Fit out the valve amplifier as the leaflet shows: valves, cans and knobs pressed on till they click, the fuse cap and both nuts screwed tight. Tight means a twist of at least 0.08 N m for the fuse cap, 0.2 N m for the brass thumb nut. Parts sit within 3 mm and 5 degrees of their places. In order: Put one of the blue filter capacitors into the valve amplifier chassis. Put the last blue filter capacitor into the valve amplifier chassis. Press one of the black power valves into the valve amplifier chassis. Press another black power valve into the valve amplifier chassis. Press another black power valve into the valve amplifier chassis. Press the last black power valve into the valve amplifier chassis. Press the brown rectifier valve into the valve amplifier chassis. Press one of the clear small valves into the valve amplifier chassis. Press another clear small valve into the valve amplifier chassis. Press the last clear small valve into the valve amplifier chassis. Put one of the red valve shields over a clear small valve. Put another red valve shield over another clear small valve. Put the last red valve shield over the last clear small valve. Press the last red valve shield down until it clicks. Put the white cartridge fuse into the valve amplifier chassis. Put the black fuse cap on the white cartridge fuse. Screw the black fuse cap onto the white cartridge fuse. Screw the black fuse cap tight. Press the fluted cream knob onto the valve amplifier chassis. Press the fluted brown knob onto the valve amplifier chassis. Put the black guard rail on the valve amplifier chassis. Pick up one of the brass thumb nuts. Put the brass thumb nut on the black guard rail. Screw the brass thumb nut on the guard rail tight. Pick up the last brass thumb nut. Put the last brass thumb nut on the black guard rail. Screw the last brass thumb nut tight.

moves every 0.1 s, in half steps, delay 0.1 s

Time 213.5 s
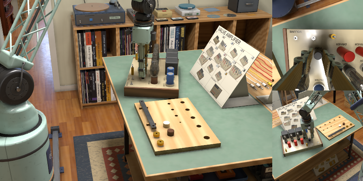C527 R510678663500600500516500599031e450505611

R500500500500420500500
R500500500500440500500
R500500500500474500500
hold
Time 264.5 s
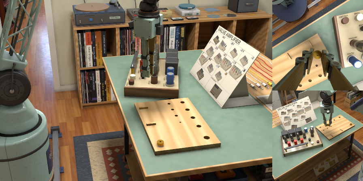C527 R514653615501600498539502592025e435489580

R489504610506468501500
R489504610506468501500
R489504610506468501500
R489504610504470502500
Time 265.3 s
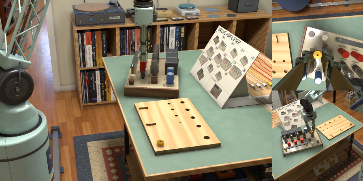C527 R509654661500600498493502600025e439497604

R490504612506468501500
R489504610503468501500
R488506611503468501500
R488506611504470499500
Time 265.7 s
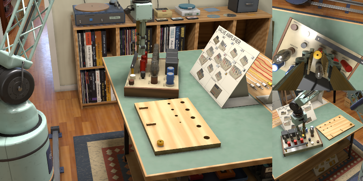C527 R507654681500600498473502596025e441501614

R489508610504470499500
R490508608506472501500
R491512609506478501500
R489516606504484499500
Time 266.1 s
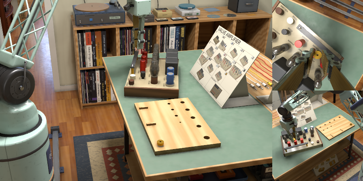C527 R505655708499600498451501587025e443511631

R491522595504490499500
R492528575
R497528545
R498524523
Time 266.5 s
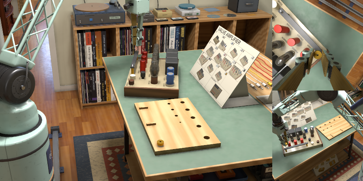C527 R503660726499600498445501584025e444520642

R500512507
hold
R499502498
hold
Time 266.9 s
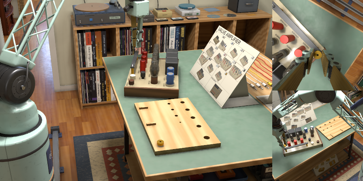C527 R503662727500600500446500584025e445520642

hold
hold
R500506500
R501514502
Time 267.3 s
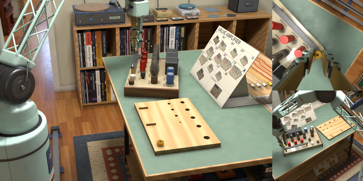C527 R503663727500600500446500584025e445520643

R501520502
R500520500
R500518500
R500514500
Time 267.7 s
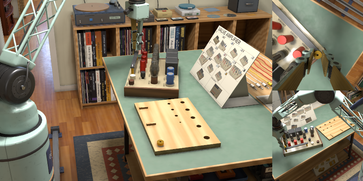C527 R503667728500600500446500584025e446522644

R500512500
R500510500
hold
hold
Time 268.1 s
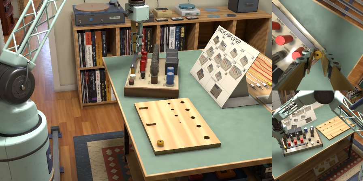C527 R503669727500600500446500584025e446522645

R501502502500534500500
R501502502500568500500
R501502502500582500500
R501502502500584500500
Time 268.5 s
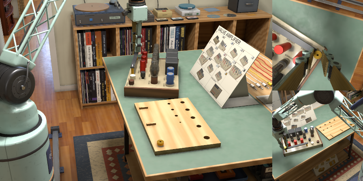C527 R503669727500600500475500597025e446522645

R501502502500584500500
R501502502500584500500
R501502502500584500500
R501502502500582500500
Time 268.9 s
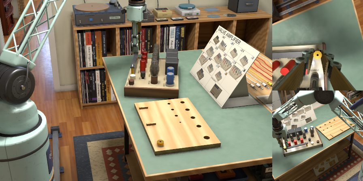C527 R503669727500600500544500590025e446522645

R501502502500582500500
R501502502500584500500
R501502502500584500500
R501502502500582500500
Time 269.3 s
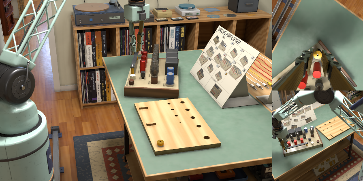C527 R503669727500600500584500554025e446522645

R501502502500582500500
R501502502500584500500
R500502500500584500500
R500502500500584500500
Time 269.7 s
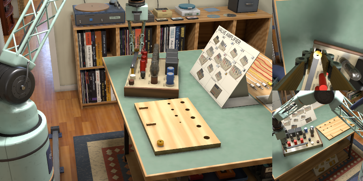C527 R503669727500600500599500487025e446522645

R500500500500582500500
R500500500500582500500
R500500500500582500500
R500500500498582501500
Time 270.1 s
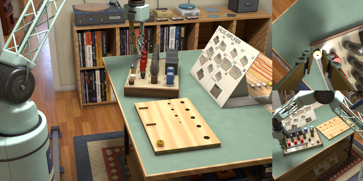C527 R503669727500600500573500431025e446522645

R500500500500582500500
R500500500500582500500
R500500500500582500500
R500500500500582500500
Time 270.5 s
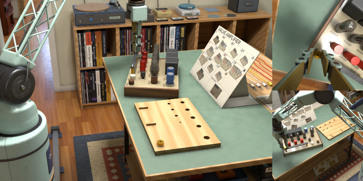C527 R503669727500600500519500402025e446522645

R500500500500582500500
R500500500500582500500
R500500500500582500500
R500500500500582500500
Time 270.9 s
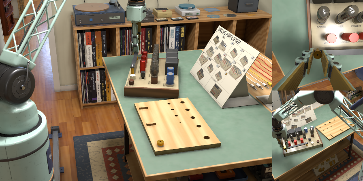C527 R503669727500600500458500409025e446522645

R500500500500582500500
R500500500500582500500
R500500500500582500500
R500500500500582500500
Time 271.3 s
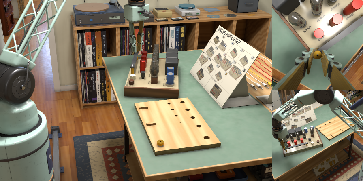C527 R503669727500600500413500451025e446522645

R500500500500582500500
R500500500500582500500
R500500500500582500500
R500500500500582500500
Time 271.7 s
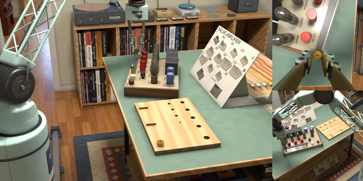C527 R503669727500600500401500511025e446522645

R500500500500562500500
hold
R500500500500504500500
R500500500500500500500
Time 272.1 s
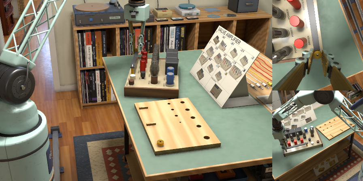C527 R503669727500600500407500537025e446522645

hold
R500500500500502500510
R500500500500502500509
hold
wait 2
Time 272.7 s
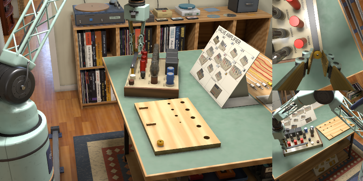C527 R503669727500600500408500538025e446522645

hold
hold
R501500502500478500500
R501500502500446500500
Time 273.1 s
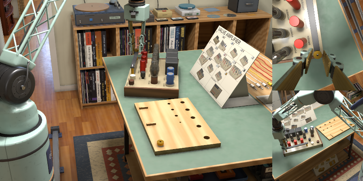C527 R503669727500600500408500538034e446522645

R500500500500426500500
R500500500500420500500
R500500500500418500500
R500500500500420500500
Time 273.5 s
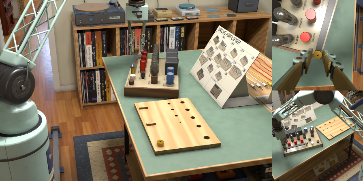C527 R503669728500600500402500482034e446523645

R500498500500420500500
R500500500501420502500
R500500500501420502500
R500500500500420500500
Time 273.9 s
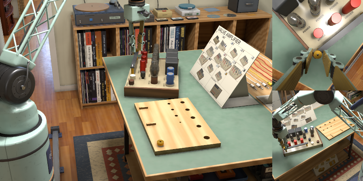C527 R503669728500600500424500435034e446522645

R500500500500420500500
R500500500500420500500
R502500499500418500500
R500500500500420500500
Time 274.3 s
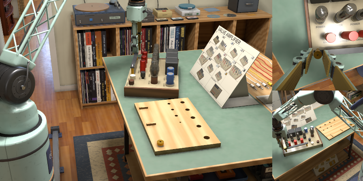C527 R503669727500600500483500401034e446522645

R500500500500420500500
R498500501500420500500
R500500500500420500500
R500500500500420500500
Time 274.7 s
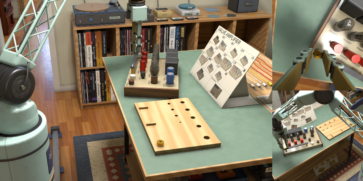C527 R503669728500600500542500409034e446522645

R500500500500420500500
R500500500500420500500
R500500500500420500500
R500500500500420500500
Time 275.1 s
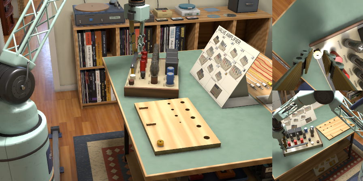C527 R503669727500600500587500450034e446522645

R500500500500420500500
R500500500500420500500
R500500500500420500500
R500500500500420500500
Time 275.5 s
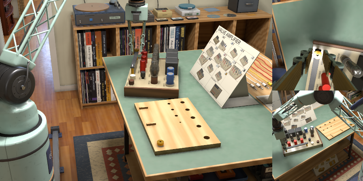C527 R503669727500600500600500509034e446522645

R500500500500420500500
R500500500500420500500
R500500500500420500500
R500500500500420500500
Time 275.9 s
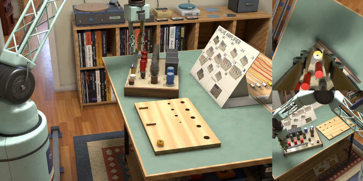C527 R503669727500600500577500564034e446522645

R500500500500420500500
R500500500500420500500
R500500500500420500500
R500500500500420500500
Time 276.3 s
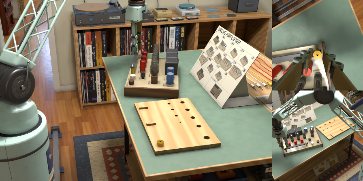C527 R503669727500600500526500597034e446522645

R500500500500420500500
R500500500500420500500
R500498500500420500500
R500500500500422500500
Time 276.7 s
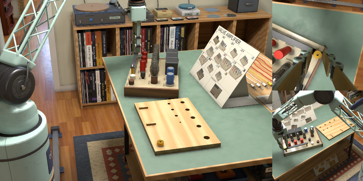C527 R503669727500600500473500596034e446522645

R500502500500446500500
hold
hold
R500500500500500500466
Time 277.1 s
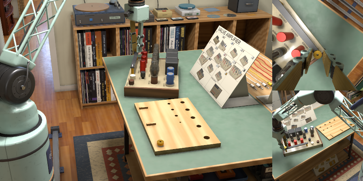C527 R503669727500600500438500579034e446522645

hold
hold
hold
hold
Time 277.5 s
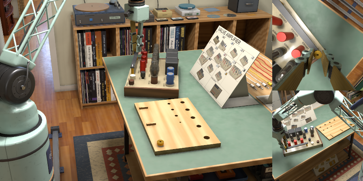C527 R503669727500600500438500578025e446522645

hold
R500500500500504500500
R500500500500528500500
R500500500500560500500
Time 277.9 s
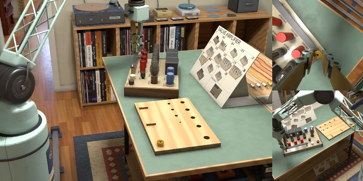C527 R503669727500600500445500584025e446522645

R500500500500578500500
R500500500500580500500
R500500500500580500500
R500500500500580500500
